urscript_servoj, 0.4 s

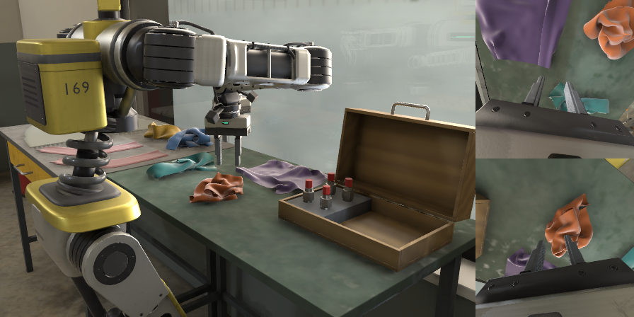R joints 84 11 -100 103 -99 81 53, 348 25 866, 0 0 -100, -65 76 0, 38. L joints 88 39 -100 89 88 -78 -44, 489 191 878, 0 0 -100, -100 7 0, 40. Torso joints 405. Base. Camera -343 -896 1207, 59 76 -28, 78 -62 -1
servoj([1.4647, 0.1889, -1.7407, 1.7960, -1.7195, 1.4141, 0.9216]) # right
rq_move(167) # right
servoj([1.5305, 0.6826, -1.7462, 1.5509, 1.5439, -1.3681, -0.7663]) # left
rq_move(162) # left
set_torso([0.405])
set_base([0.000, 0.000, 0.0000])

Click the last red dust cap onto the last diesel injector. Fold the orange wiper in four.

servoj([1.4841, 0.2203, -1.7429, 1.8599, -1.7126, 1.4159, 0.7706]) # right
rq_move(157) # right
set_base([0.000, 0.000, 0.0001])
